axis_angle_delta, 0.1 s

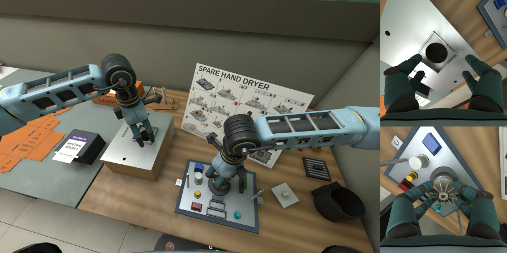R 316 -103 915, -1 1 -100, 59 -81 -1, 35, tips 19 -26 130, 19 25 131, -19 29 131, -19 -28 130. L 443 169 981, -1 0 -100, -86 -50 0, 78, tips 19 48 131, 19 -47 131, -19 -48 131, -19 48 131. Base. Camera 130 1 1392, 63 0 -78, 1 -100 0

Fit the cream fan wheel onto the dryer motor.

right position: 0.0 0.0 -0.8; gripper: 2.0; thumb: -0.1 0.7 -0.1; index: 0.3 -1.0 -0.3; middle: 0.3 -1.7 -0.4; ring: 0.3 1.6 -0.5
left position: 0.0 0.0 0.0; rotation: 0.19 0.98 -0.06 0.1; gripper: 7.9; thumb: 0.0 0.0 0.0; index: 0.0 0.0 0.0; middle: 0.0 0.0 0.0; ring: 0.0 0.0 0.0
base: 0.0 0.0 0.0
